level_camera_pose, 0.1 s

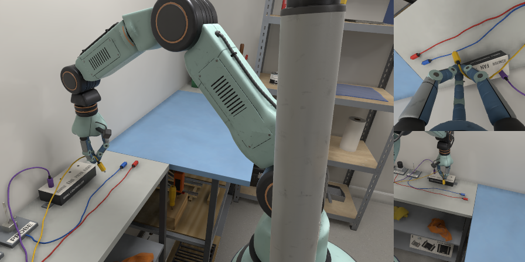R -281 448 724, 4 100 5, -94 5 -34, 0, tips 0 -6 148, 5 4 149, -5 2 149. Base. Camera 556, 3 42 91, 100 -7 0
R430612431504600505406505466000t500500500i500500500m500500500 B500500500

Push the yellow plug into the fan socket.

R435613431510599509414513451037t500524485i469481473m532482473
